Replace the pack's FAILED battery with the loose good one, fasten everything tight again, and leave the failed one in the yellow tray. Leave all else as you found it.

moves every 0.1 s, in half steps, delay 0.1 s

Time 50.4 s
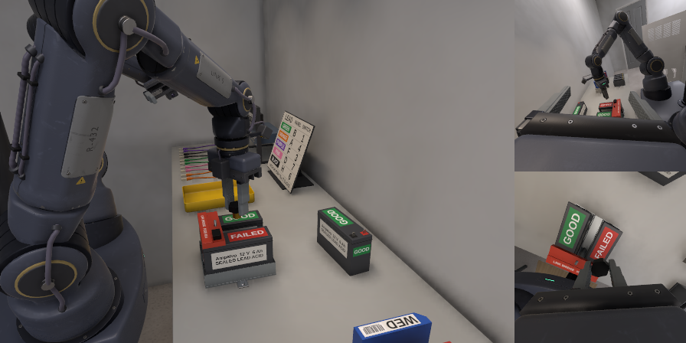C521 R492586407499600501564501424032e462493344 L446528477545507411417539461110e377488474

R547498468499536498500
R545498469499536498500
R543500470500536500500
R543500470500536500500
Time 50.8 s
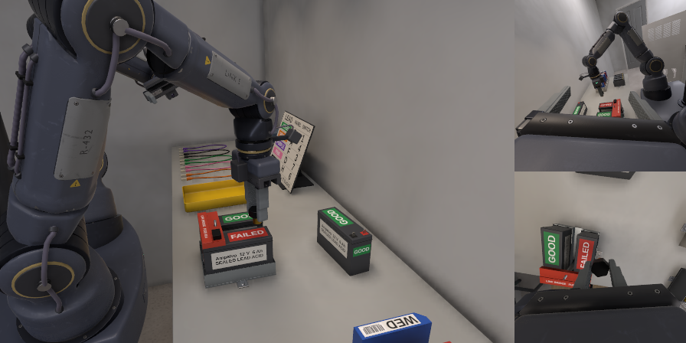C521 R501586402500600500544501410032e463494342 L446528477545507411417539461110e377488474

R541502471499536498500
R542504473499536498500
R542510473500538500500
R540516472500536500500
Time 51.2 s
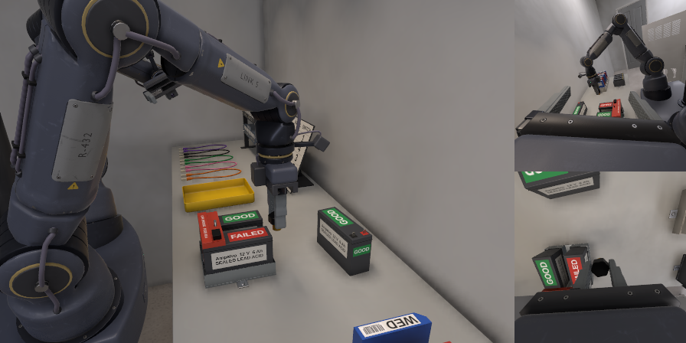C521 R511587396500600500517500401032e465495342 L446528477545507411417539461110e377488474

R535526477500536500500
R532536479500536500500
R525542482499536498500
R516550487499536498500
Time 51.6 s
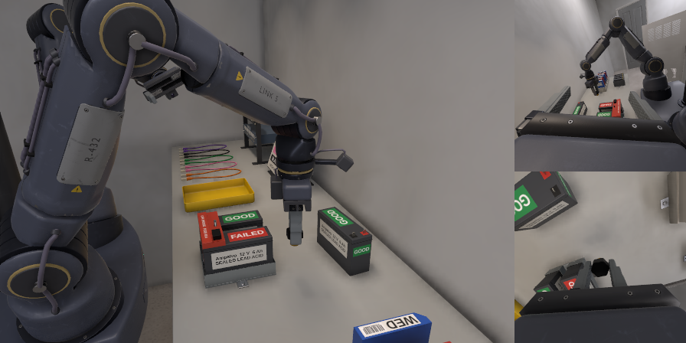C521 R518595391500600500490500401032e470497344 L446528477545507411417539461110e377488474

R509556491500536500500
R506560494500536500500
R501564497502536499500e524516528
R499570498502534499500
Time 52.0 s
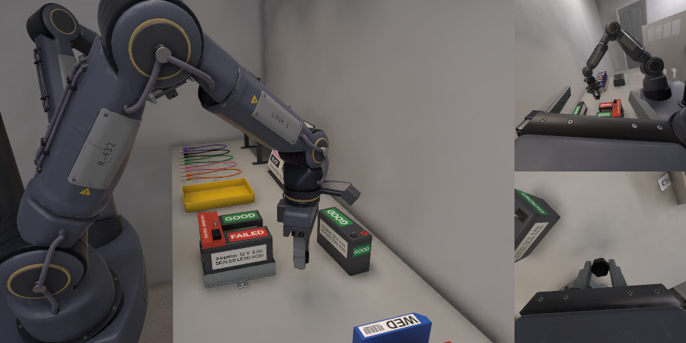C521 R520608390499600500463500407032e475501348 L446528477545507411417539461110e377488474

R497562499500526500500
R497548499499516498500
R497526499499508498500
hold
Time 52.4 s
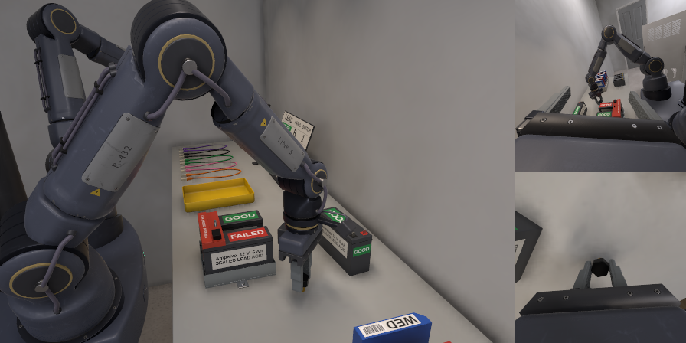C521 R520619390500600500450500414032e480505353 L446528477545507411417539461110e377488474

R499498498
hold
R499500498
R499506498
R499514498
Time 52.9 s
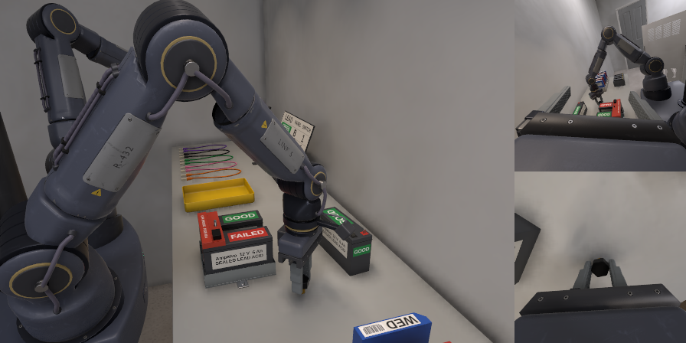C521 R520621390500600500450500414032e480505353 L446528477545507411417539461110e377488474

R497512499
R497508499502500499514
hold
hold
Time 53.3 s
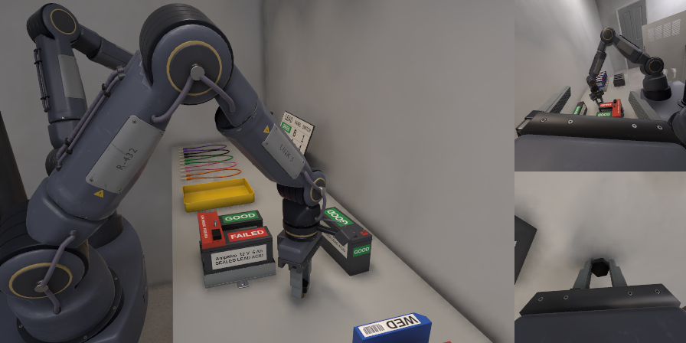C521 R520622390500600500450500414035e481506354 L446528477545507411417539461110e377488474

hold
hold
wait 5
R500468500500502500500
R499434498500506500500
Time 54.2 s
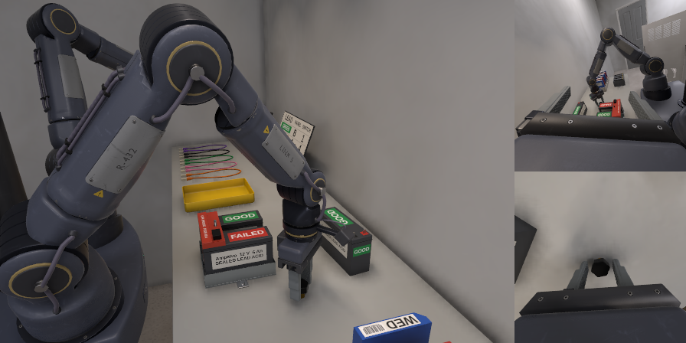C521 R520620391500600500449500414046e480505353 L446528477545507411417539461110e377488474

R497410499500514500500
R494400501500522500503
R481400508500528500500
R468404517501532502509
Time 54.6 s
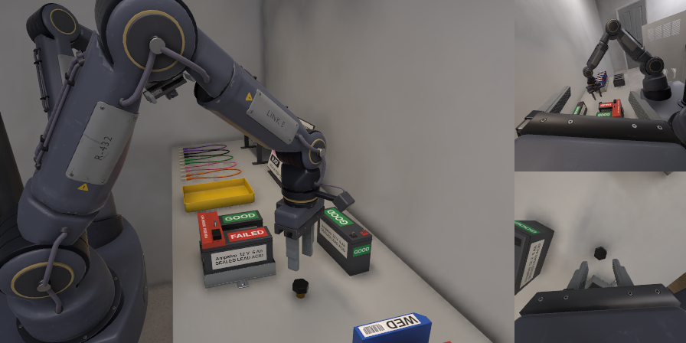C521 R517597392501600500434501425054e469497348 L446528477545507411417539461110e377488474

R445426529499534503500
R426450539498534501506
R415474545500534500500
R408490549500536500506
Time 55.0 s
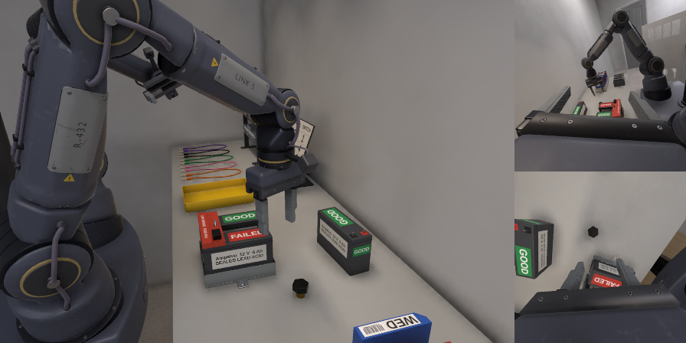C521 R504587400500600500419500441061e459491347 L446528477545507411417539461110e377488474

R408498549501536502500
R408500549501534502500
R410502548500532500500
R412504547500528500500
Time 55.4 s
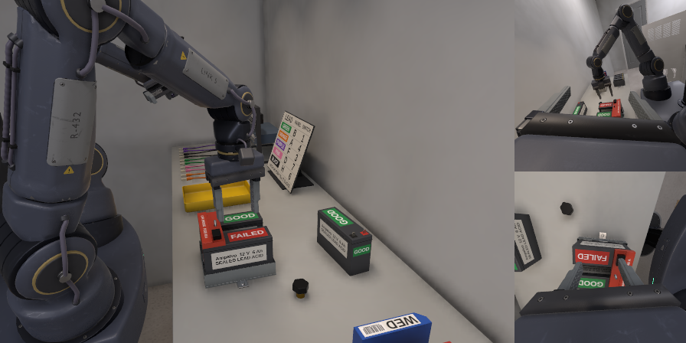C521 R484587411500600500407500464067e453489351 L446528477545507411417539461110e377488474

R428514538501522502500
R445522529501516502500
R469518514
hold
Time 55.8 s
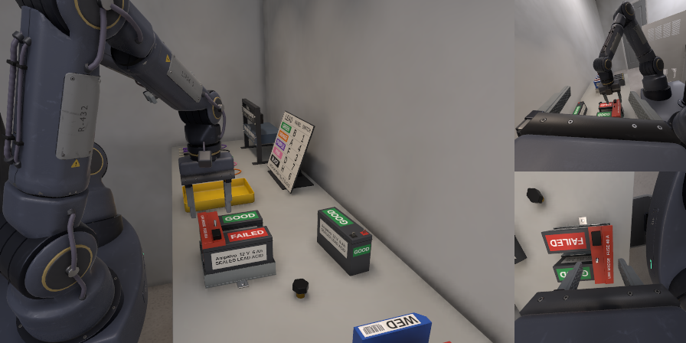C521 R472591418500600500403500476067e452488356 L446528478545507411417539461110e377488474

hold
R498498496
R497502499500500500494
R497520499
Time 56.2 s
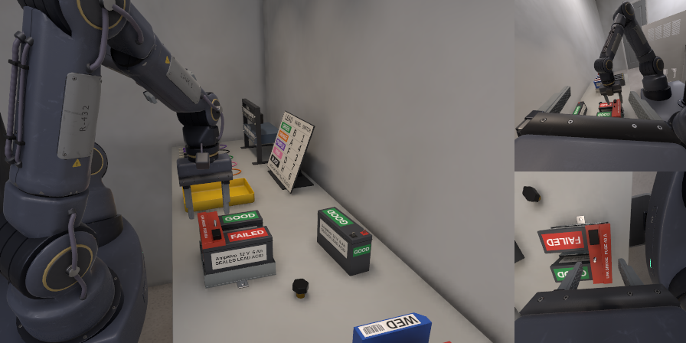C521 R472591418500600500403500476067e452488356 L446528478545507411417539461110e377488474

R498540496
R500544496502502499500
R499536498
R497520499
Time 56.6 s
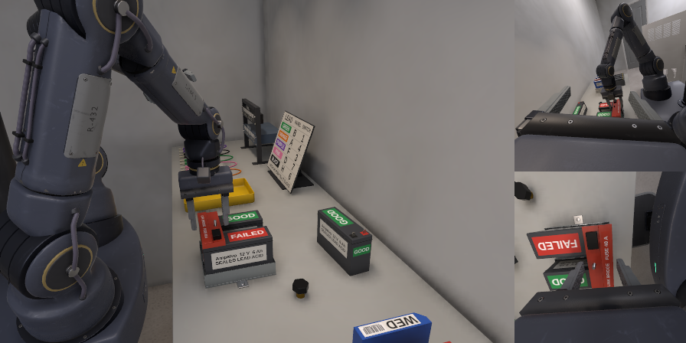C521 R472600417500600500403500477061e455490361 L446528478545507411417539461110e377488474

hold
hold
R499498498500500500474
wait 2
R498498496
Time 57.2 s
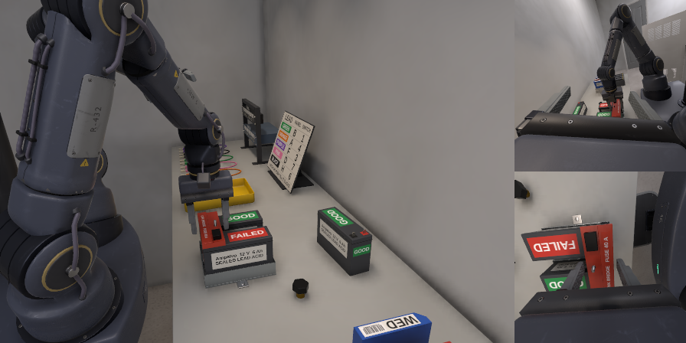C521 R472601418500600500403500477061e455490361 L446528478545507411417539461110e377488474

hold
hold
hold
hold
R499476498
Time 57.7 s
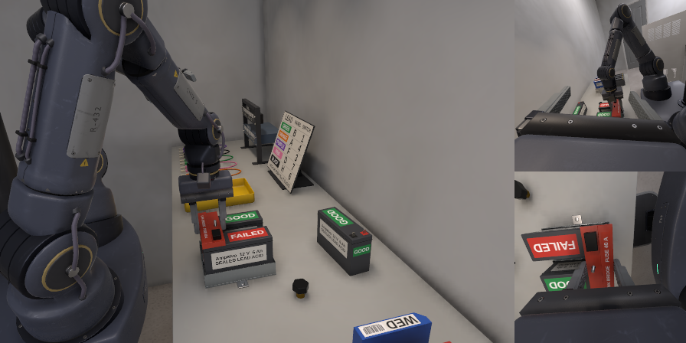C521 R472601417500600500403500477048e455490361 L446528478545507411417539461110e377488474

R502454495
R510440476
R523440454
R536456431
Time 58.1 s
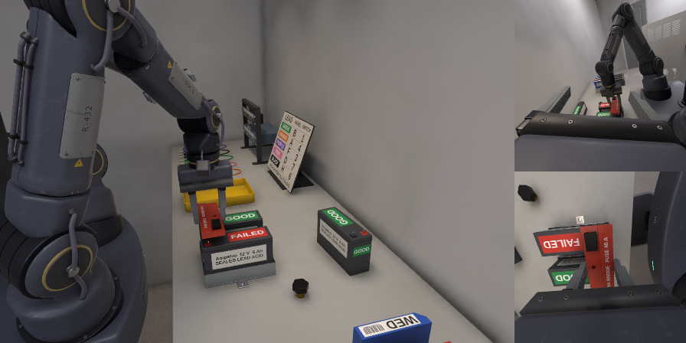C521 R473591415500600500403500476048e451488351 L446528478545507411417539461110e377488474

R544480416
R549494408
R550498410
R548504411
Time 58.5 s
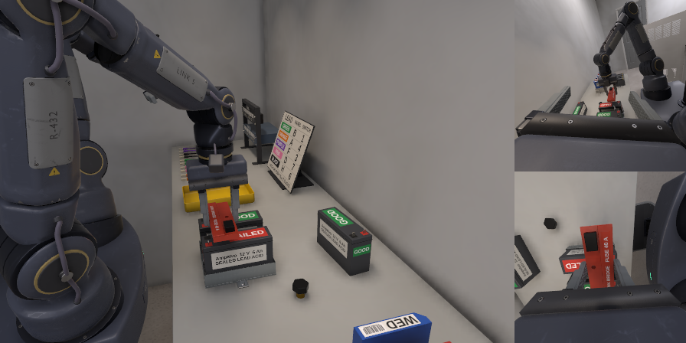C521 R483587397500600501403500476048e447488339 L446528477545507411417539461110e377488475

R545512415
R543534423499500498500
R535558434
R522578457
